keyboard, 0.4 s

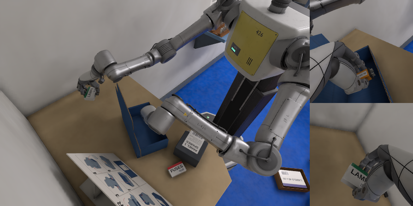R -309 697 637, 0 100 0, -100 0 5, 45, tips 14 20 134, 25 81 135, 7 81 135, -11 81 131. L 20 699 468, 10 99 13, 49 6 -87, 17, tips 16 -34 134, 25 -67 135, 6 -68 135, -11 -63 131. Base. Camera 814, 3 77 64, 100 -4 0

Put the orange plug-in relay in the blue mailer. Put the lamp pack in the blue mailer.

R> d9 r12 w2 q2 x15 thumb 0 -1 0 L> a10 f72 w12 e1 x15
